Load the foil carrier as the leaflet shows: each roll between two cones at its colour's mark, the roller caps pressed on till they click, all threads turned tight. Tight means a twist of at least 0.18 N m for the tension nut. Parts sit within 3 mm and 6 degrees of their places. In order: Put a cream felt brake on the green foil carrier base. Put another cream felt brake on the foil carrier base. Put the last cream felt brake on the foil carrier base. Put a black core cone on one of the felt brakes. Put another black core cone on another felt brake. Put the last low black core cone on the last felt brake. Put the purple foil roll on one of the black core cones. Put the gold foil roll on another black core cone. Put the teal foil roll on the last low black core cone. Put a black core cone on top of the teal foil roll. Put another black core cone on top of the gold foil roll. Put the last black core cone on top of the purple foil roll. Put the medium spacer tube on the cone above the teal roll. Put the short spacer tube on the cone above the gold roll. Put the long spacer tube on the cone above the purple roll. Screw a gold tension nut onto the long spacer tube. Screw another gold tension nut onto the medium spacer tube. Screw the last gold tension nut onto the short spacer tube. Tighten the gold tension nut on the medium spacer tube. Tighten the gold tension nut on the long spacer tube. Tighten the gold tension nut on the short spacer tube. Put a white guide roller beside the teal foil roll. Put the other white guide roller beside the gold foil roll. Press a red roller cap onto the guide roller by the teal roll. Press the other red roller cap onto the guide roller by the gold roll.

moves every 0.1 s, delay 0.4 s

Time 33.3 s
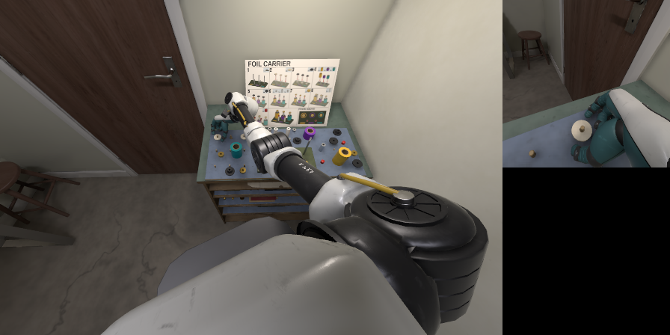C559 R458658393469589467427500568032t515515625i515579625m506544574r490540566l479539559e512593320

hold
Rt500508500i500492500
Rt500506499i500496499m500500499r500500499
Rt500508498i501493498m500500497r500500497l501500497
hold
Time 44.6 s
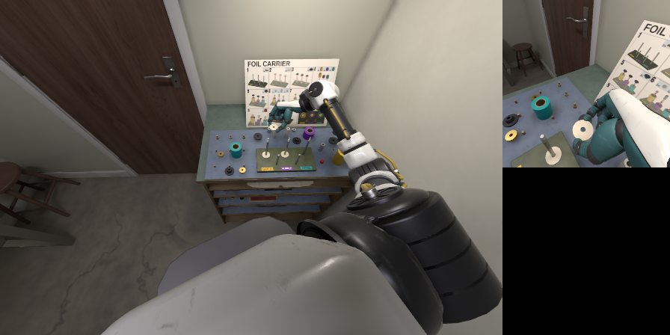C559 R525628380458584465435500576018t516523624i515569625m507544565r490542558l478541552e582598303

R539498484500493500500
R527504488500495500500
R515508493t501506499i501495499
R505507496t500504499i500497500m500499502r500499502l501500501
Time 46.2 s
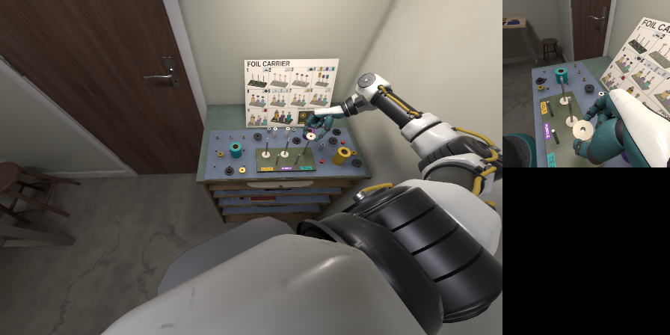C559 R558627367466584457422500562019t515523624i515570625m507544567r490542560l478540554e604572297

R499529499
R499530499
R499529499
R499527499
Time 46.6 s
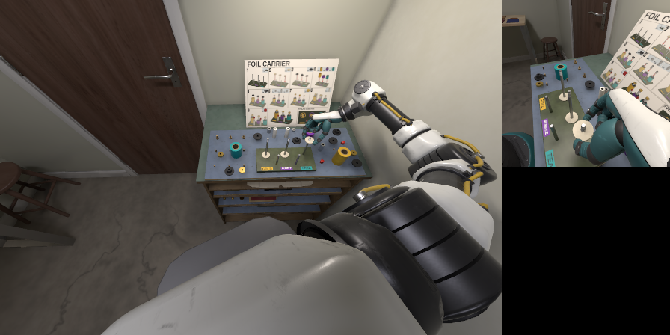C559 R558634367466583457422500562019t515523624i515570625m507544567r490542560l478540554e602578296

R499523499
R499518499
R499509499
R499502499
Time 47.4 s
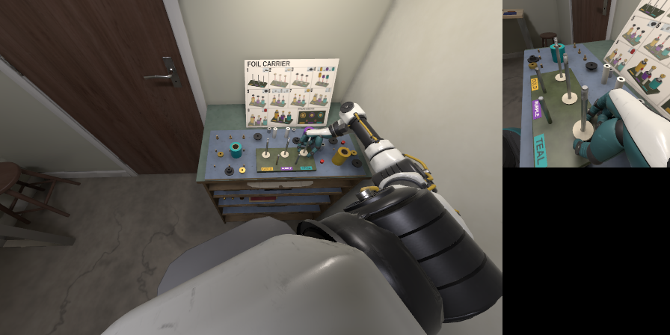C559 R558655367465583457422500563019t515523624i515570625m507544567r490542560l478540554e590593298

R499493504t500498500i500502500
R497490511501499499500t500496500i500504500
R494489523504497497500t499495500i500506500m500500502r500499502l500500501
R492489534508496494500t500496500i500505500m500499504r500498503l500500502
R490491539510495493500m500499505r500498503l500500503
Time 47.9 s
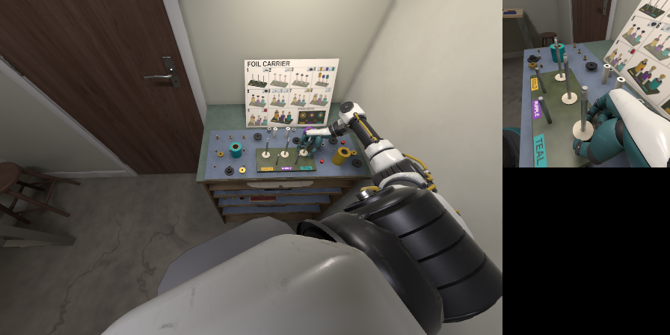C559 R558654367466584457422500562020t515523624i515570625m507544567r490542560l478540554e591593298

R491494538510495493500t501500500m500500504r500499503
R493498528507496495500t500501500m499500503
R495501517r500500502l501500501
R497501506501499498500r500500502
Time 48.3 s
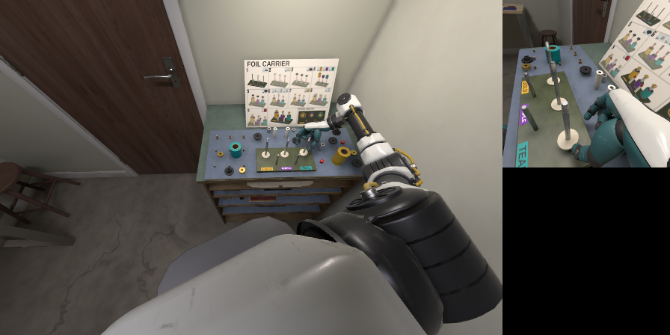C559 R557651376470587461420500560028t515516624i515576625m507544569r490541561l478540555e583594305

Rm500500501l500500501
R500498498r500501501
R500498498501500500500l500499501
hold
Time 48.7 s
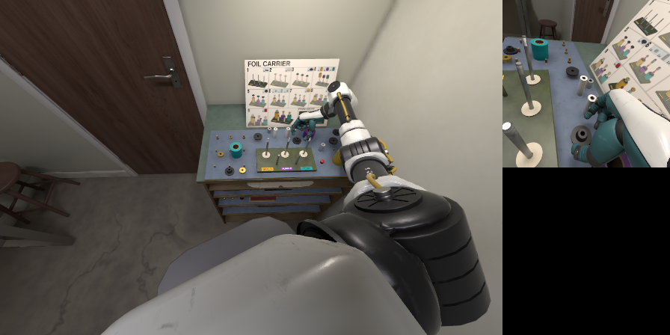C559 R555651389478592468417500556028t515516624i515577625m506543573r490540564l478540558e571592316

hold
hold
hold
hold
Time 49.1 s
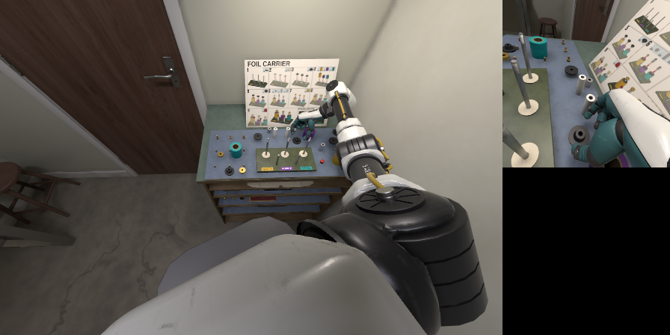C559 R555651389479592468417500555028t515517624i515577625m506543574r490540566l478540559e569591317

R499497497
hold
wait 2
R500504498t500505500i500495500
R500510498
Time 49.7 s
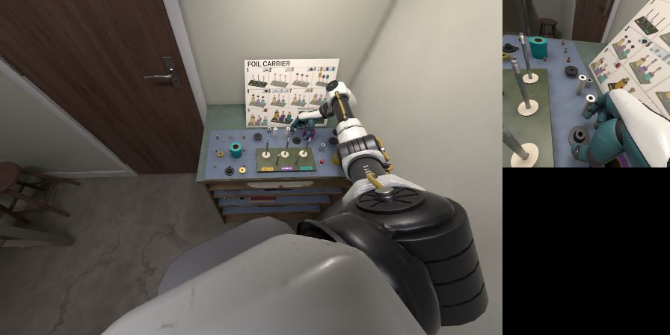C559 R554651389479593468417500555028t515517624i515577625m506543574r490540566l478539559e570592317

R499511498t500505500i500495500
R499508498t500504500i500495500
Rt500504500
Rt500502500
Rt500506499i500493499m500500498r500500498l501500499
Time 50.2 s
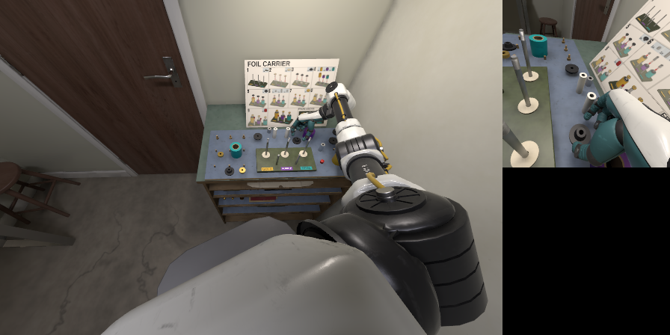C559 R555654389479592468417500555023t515520624i515573625m506543574r490540566l478539559e568591318

R499498497t500501500i500498500m500501500r500499500l501500500
Rt500503500i500496500r500500501
Rt500509500i500497500m500500501r500500501l500500501
Ri500495500
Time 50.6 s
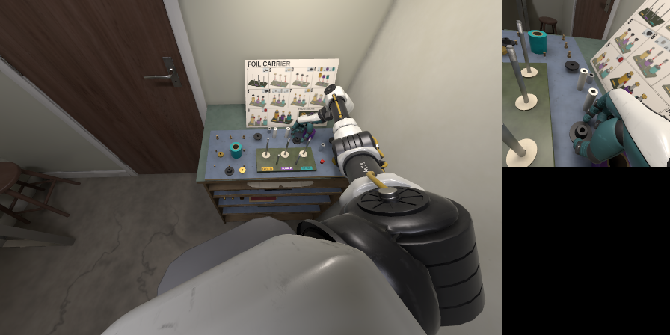C559 R555656389479593468417500555017t515524624i515569625m506543574r490540566l478539559e567591319

Rt500504500i500495500
Rt500499500i500499500
Rt500503498i501495498m500500499r500500499l500500499
Rt500507498i501494498m500500497r500500497l500500497
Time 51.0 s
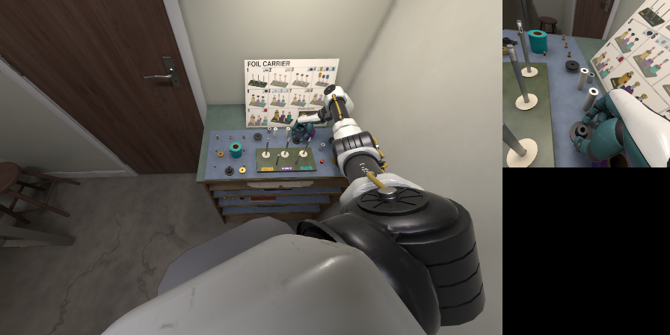C559 R555656389479593468417500555010t515529624i515565625m506544574r490540566l479539559e567591319

Ri501494498l501500497
Rm500500497r500500497
Rm500500497r500500497l501501498
Rm500500497l500500498
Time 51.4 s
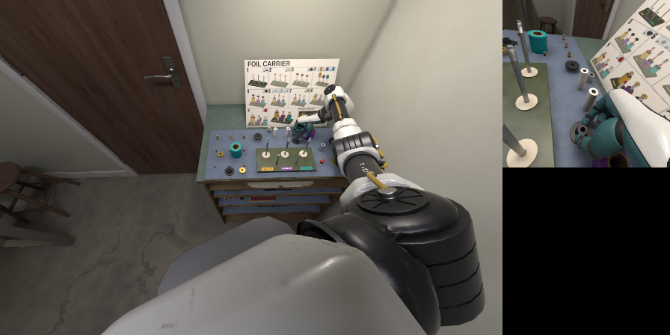C559 R555656389479593468417500555006t515532624i516562625m506543573r490540566l479539559e567591319

R500497498m500500497r500500497l500500498
R500493498m500500497r500500497l500500498
R499489498
R499484497t501507499m500501497r500501498l500501499
R498481497
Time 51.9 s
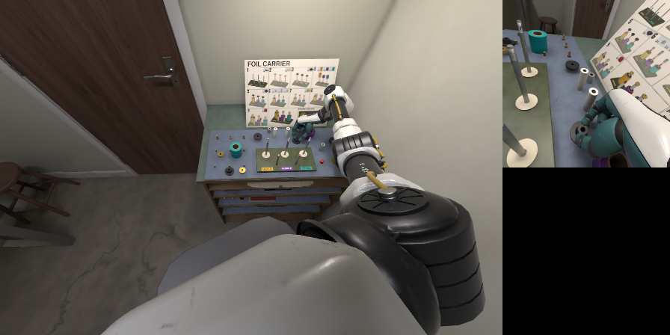C559 R555656389479593468417500555005t515533624i516562625m506544569r490540561l479540555e567591319

R497478494
R493475490500499500500t501506498r499502499l500501499
R488468484500497500500
R484460479500496501500
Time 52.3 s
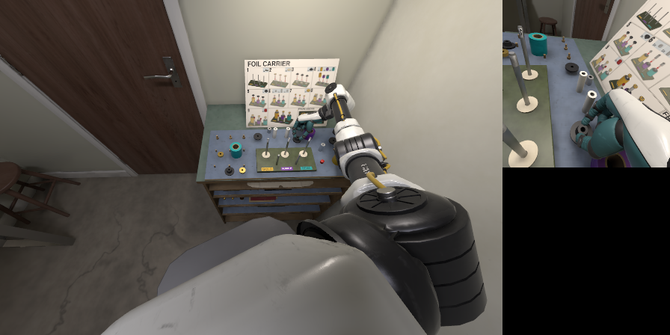C559 R555653389479593468417500555005t515533624i516562625m506544566r490540559l479540553e569591318

R482456476500495501500
R481455475500494500500
R480455474499494500500
R480457474499494501500
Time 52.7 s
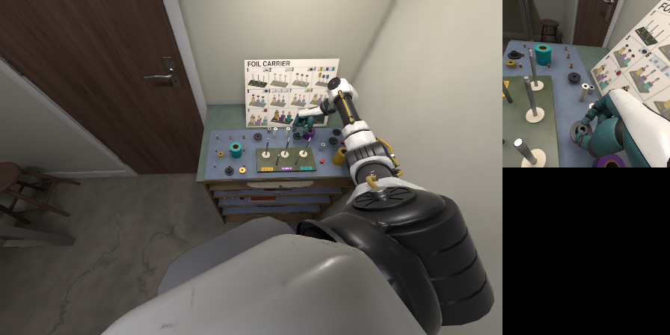C559 R552643386480593468416500554005t515533624i516562625m506545564r490542557l478541552e577593311

R481465476499495501500
R483476479500496501500
R487491484
R491504489500498500500
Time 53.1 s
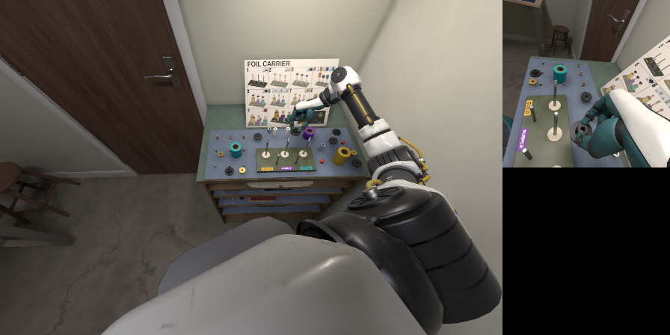C559 R544626376483593467412500547005t515533624i516562625m506545564r490542557l478541552e589588305

R495512494
R497515497
R499510499
hold
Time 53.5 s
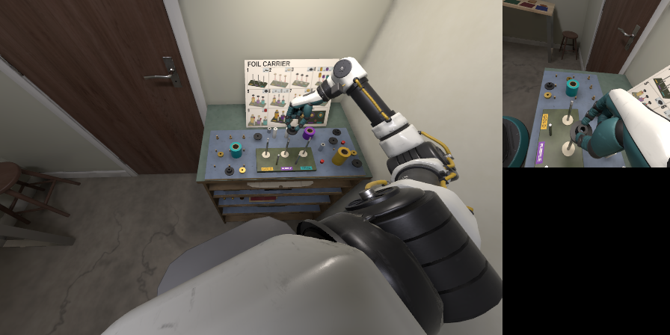C559 R538616368485593466409500541005t515533624i516562625m506545564r490542557l478541552e596582302

R499499499500499500500
hold
hold
hold
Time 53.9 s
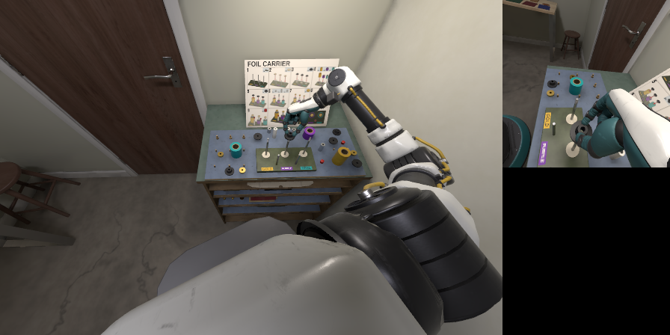C559 R537622366485593466408500540005t515533624i516562625m506545564r490542557l478541552e594585301

hold
R499498500
R499498501
hold
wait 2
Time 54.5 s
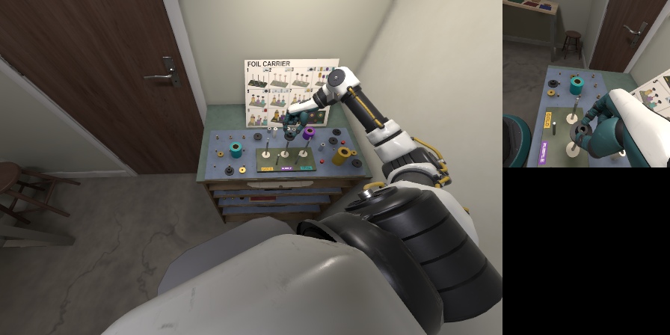C559 R537622366485593465408500539005t515533624i516562625m506545564r490542557l478541552e594586301

R500502498
R501504498
hold
R500500499
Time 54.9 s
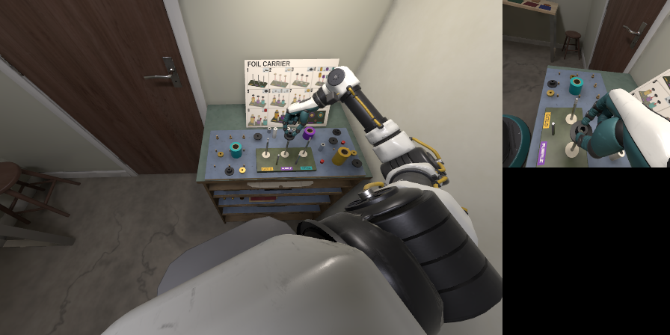C559 R537622367485593465408500540005t515533624i516562625m506545564r490542557l478541552e593586301

R499502499
R499505499
R499510499
R499515499500500499500
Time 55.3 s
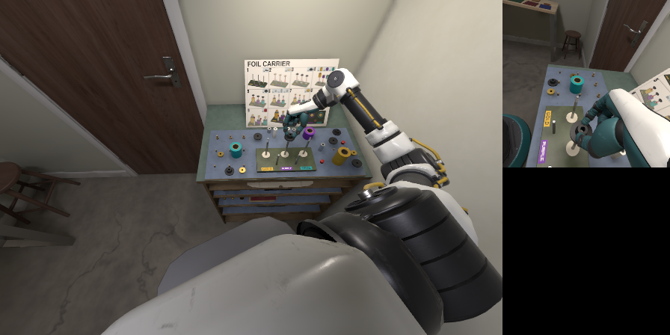C559 R537623366485593465408500540005t515533624i516562625m506545564r490542557l478541552e593587301

R498522499
R499526499
R499529499
R499530499
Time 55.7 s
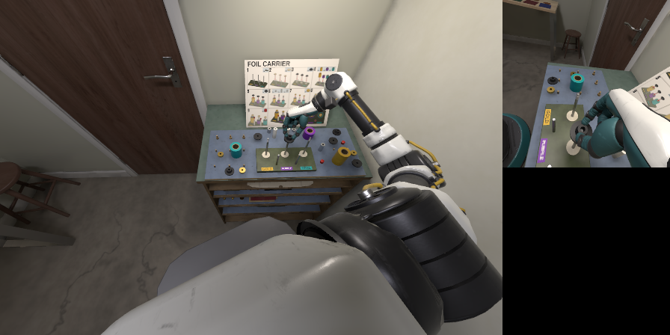C559 R537627366485593465408500540005t515533624i516562625m506545564r490542557l478541552e593588300

R499530499
R499528499
R499524499t502506498
R499519499
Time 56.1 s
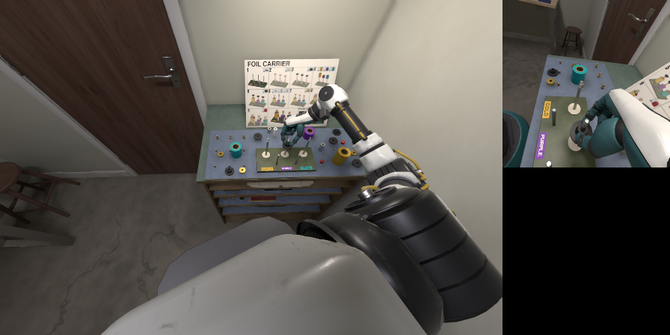C559 R537638366486593465408501540005t515533624i516562625m506545564r490542557l478541552e588594299

R499510499
hold
hold
hold
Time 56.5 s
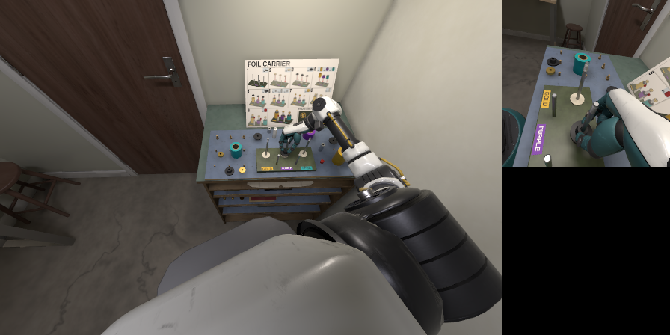C559 R537650366486593465408501540005t516533624i516562625m506545564r490542557l478541552e583601298

R500497499t500503499i500497499
R500495499t500499500i500499500
R499488499t500498500i500502500
R499479499t500496500i500504500
R500465499t500492500i500508500m500500502r500500502l500500502
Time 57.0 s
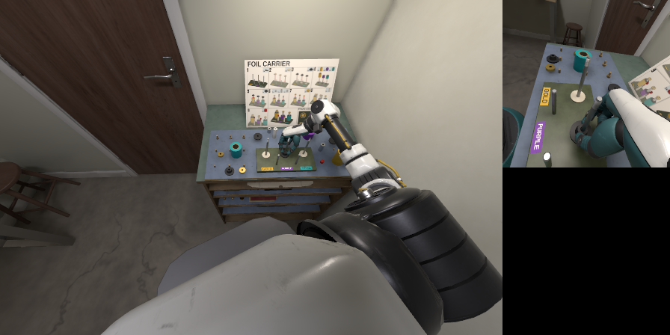C559 R537652366486593465408501540005t516533624i516562625m506545564r490542557l478541552e581602298

R499453499t499492500m500499505l500499504
R496445499500499500500m500500506r501497504
R492445497500498500500i499501500m500500506r500497504l501498504
R485455495500497500500m500500505r500498504
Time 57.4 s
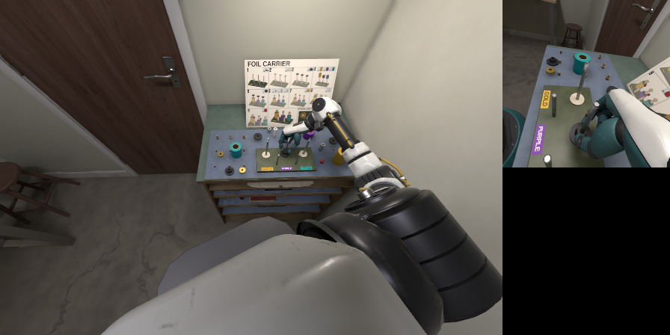C559 R537648366486593465408501540008t516531624i516564625m506545564r490542557l478541552e583600298

R477467492l501499503
R466479489499497501500r500500502
R458490486499497501500m500500501r500500502
R451501484500497501500l500500501
